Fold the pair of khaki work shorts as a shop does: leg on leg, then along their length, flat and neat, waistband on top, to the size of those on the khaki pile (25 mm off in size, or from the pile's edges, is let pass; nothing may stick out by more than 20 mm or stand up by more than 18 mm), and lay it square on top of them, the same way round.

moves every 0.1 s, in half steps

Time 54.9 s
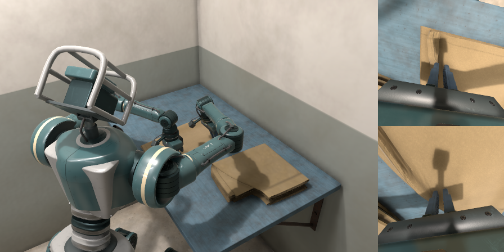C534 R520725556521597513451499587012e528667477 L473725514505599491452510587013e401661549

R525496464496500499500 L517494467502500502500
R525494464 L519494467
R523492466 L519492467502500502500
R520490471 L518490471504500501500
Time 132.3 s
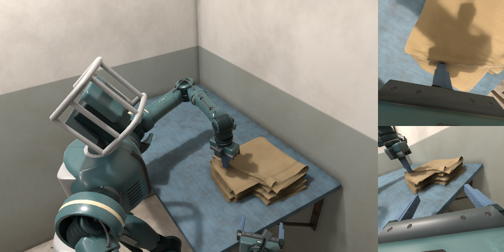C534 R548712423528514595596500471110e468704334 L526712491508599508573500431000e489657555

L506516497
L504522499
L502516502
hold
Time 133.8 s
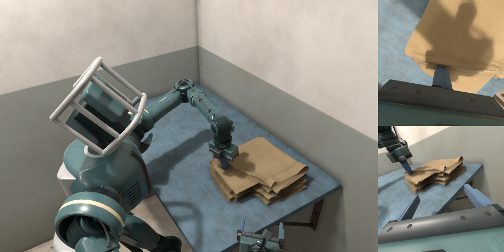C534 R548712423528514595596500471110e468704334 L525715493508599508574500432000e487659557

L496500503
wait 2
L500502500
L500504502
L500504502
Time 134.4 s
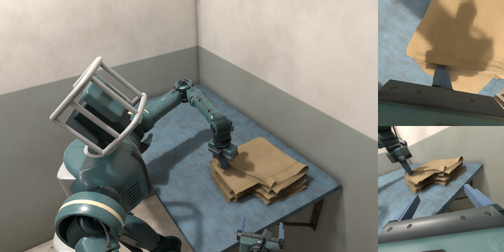C534 R548712423528514595596500471110e468704334 L524715493508599508574500432000e487659557

L498502502
L495502505
L493502507
L493502509
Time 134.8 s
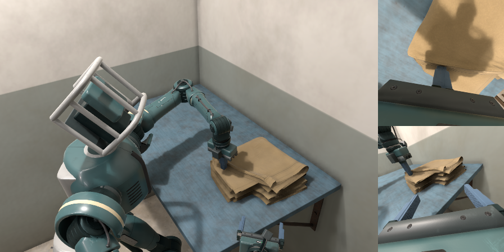C534 R548712423528514595596500471110e468704334 L524716494508599508574500432000e486659558

L493502509
L495502507
L497502505
hold
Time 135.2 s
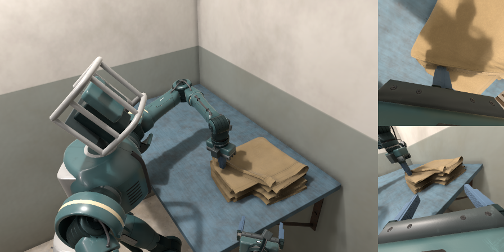C534 R548712423528514595596500471110e468704334 L523716495508599508574500432000e485660559

hold
hold
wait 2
L500500502491500509500
L501500504482500517500
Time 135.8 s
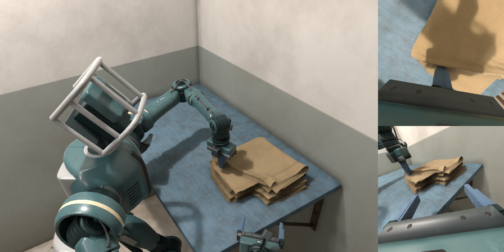C534 R548712423528514595596500471110e468704334 L523715496504600504574500432000e485660559

L503502504478500518500
L503502504482500515500e489506510
L499502504489500510500
L497502507
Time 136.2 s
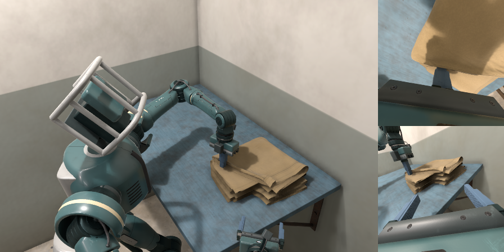C534 R548712423528514595596500471110e468704334 L523715496495600493573499432000e482661562

L493504507
L493504509
L493502509
L493502509
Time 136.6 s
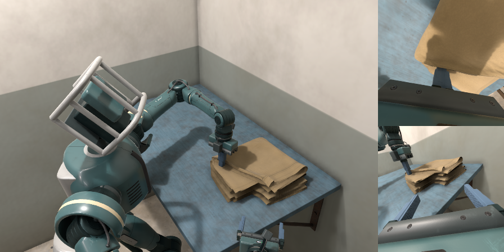C534 R548712423528514595596500471110e468704334 L522715498495600493573499432000e481662563

hold
hold
hold
L496504503
L493504505
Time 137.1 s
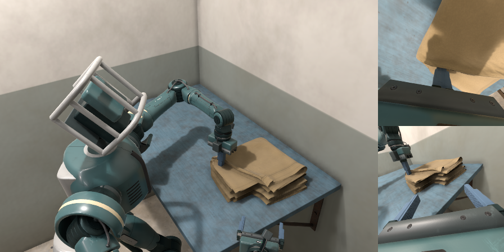C534 R548712423528514595596500471110e468704334 L521715498495600493573499432000e480662563

L491502507
L491502509
L491502507
L493502505
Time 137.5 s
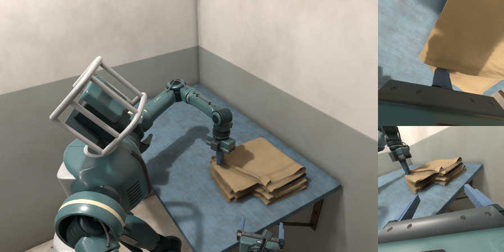C534 R548712423528514595596500471110e468704334 L520715500495600493573499432000e478662565

hold
hold
L498502502
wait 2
L498494500
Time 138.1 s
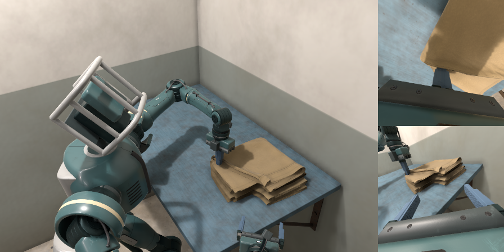C534 R548712423528514595596500471110e468704334 L519715500495600493573499432000e478662565

L498486498
L497478496
L499472496502500500500
L503466493506500497500
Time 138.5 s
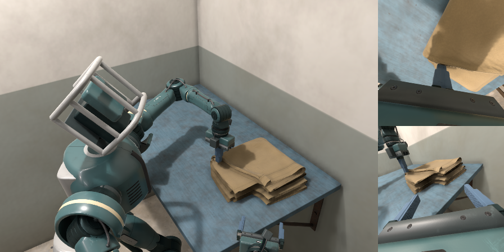C534 R548712423528514595596500471110e468704334 L519710500495600494574500432000e478661565

L507464491507500495500
L508464487507500493500e512472486
L510466486507498493500e514472484
L516468483509498493500e519478481
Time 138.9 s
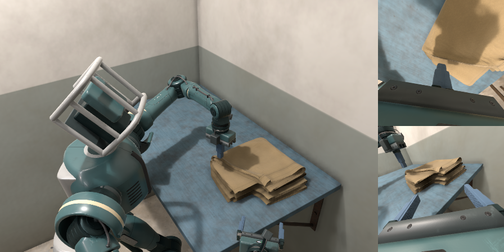C534 R548712423528514595596500471110e468704334 L521703497500600500574500433000e481656562

L520470483509498493500
L526472484509498493500
L530476483509498491500
L532480483509498493500
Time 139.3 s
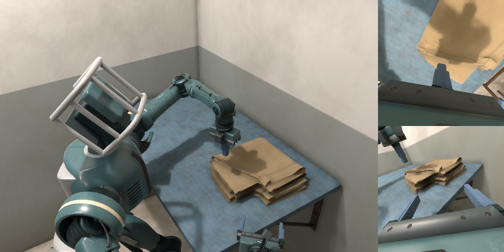C534 R548712423528514595596500471110e468704334 L526697493506600506575500434000e486652556

L534482483509498493500
L534486483507498493500
L530490485507498495500
L528492487505498495500
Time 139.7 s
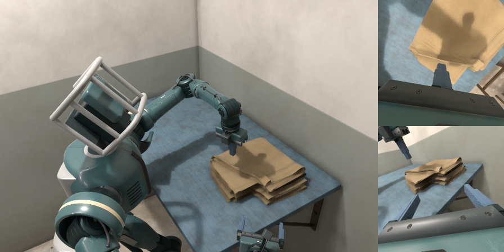C534 R548712423528514595596500471110e468704334 L533695490510599512576500435000e491650550

L524494488505500495500
hold
L504500497
hold
hold
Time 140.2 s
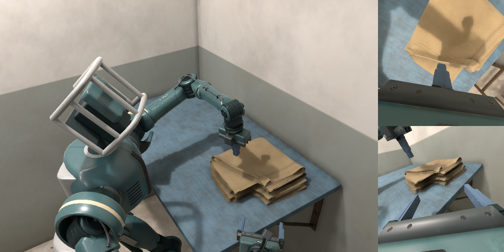C534 R548712423528514595596500471110e468704334 L535694489511598514576500435000e493649547

L505506503498500500528
L507514507496500503540
L510522511495500505540
L510526511495500505540
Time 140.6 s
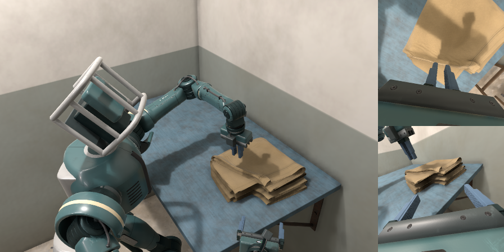C534 R548712423528514595596500471110e468704334 L537697490509599511576500435022e493650548

L508530511495500505533
L508532511495500505500e496514511
L507534509493500505500e495510509
L507534507493500505500
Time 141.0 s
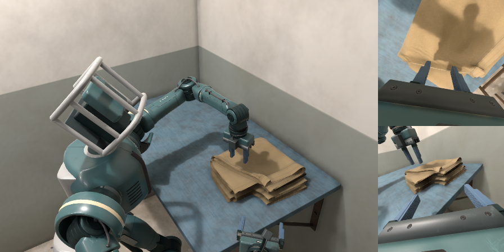C534 R548712423528514595596500471110e468704334 L538704492505600506576500435051e492653550

L505536505
L505536505
L503534504
L501530504
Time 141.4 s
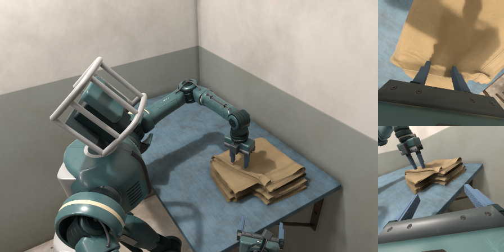C534 R548712423528514595596500471110e468704334 L539711493505600505576500435051e492657551

L500526502
L500520500
L500512500
hold
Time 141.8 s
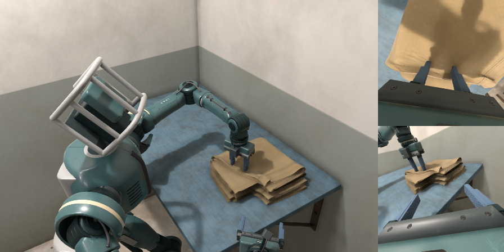C534 R548712423528514595596500471110e468704334 L539714493505600505576500435051e492658551

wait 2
L500502498
L497502494
L494502491
L492504489
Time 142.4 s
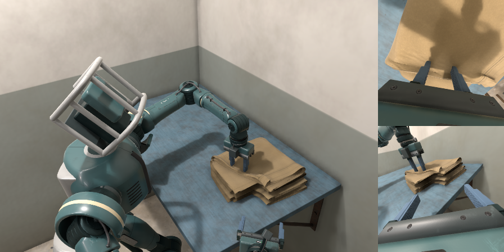C534 R548712423528514595596500471110e468704334 L538714492505600505576500435051e492658551

L490504489
L490504489
L490504487
L490504489
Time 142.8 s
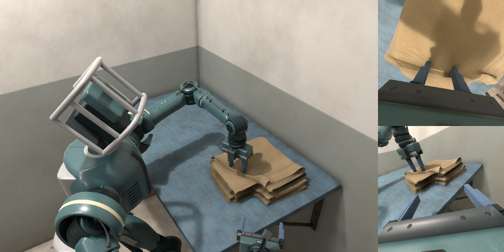C534 R548712423528514595596500471110e468704334 L537715490505600506576500435051e493658551

L491504491
L493504491
hold
hold
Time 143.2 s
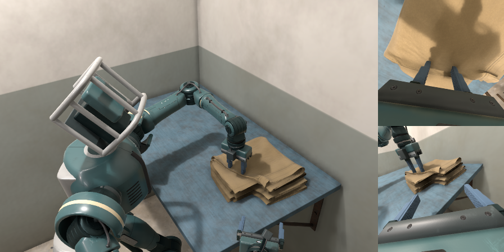C534 R548712423528514595596500471110e468704334 L536715489505600506576500435051e493658550

hold
L498492498
L496478499
L498464498
L498458498
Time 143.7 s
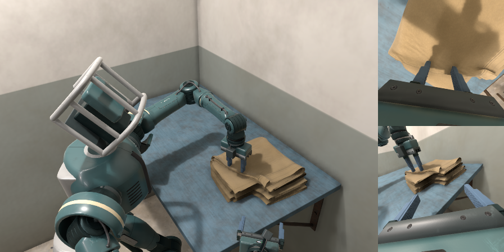C534 R548712423528514595596500471110e468704334 L535711489505600505576500435051e493657550

L500460498
L500468498e497478496
L500482498e499484496
hold
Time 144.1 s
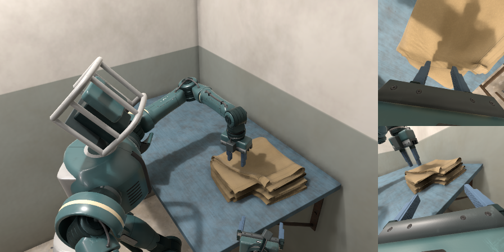C534 R548712423528514595596500471110e468704334 L535704488505600505576500435051e493653549

L500500500
hold
L502500500500500500494
L512498496
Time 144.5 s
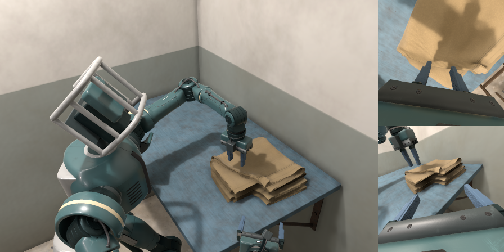C534 R548712423528514595596500471110e468704334 L536704488505600505576500435045e493654549

L523496490500502500491
L532494485500504500500
L538494484502504498490
L544496481502504498500
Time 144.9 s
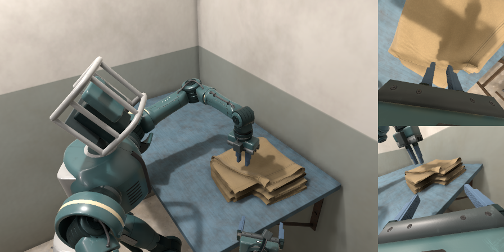C534 R548712423528514595596500471110e468704334 L543703485505600506574500433027e496653545

L548496480502506498488
L553498479500506500500
L557498479500506498492
L563504478502508498500
